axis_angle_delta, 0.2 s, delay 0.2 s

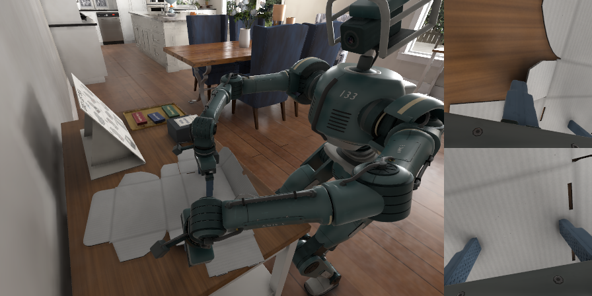R 534 -31 15, 1 0 -100, -2 -100 0, 109. L 639 207 32, 13 -41 -90, -4 -91 41, 0. Base. Camera 681 558 551, -28 -79 -55, -95 32 2

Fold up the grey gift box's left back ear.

right position: -0.2 0.0 -1.6; rotation: -0.15 0.76 0.63 0.9; gripper: 11.0
left position: -0.2 -2.9 1.2; rotation: -1.00 0.01 -0.08 12.9
base: 0.0 0.0 0.0
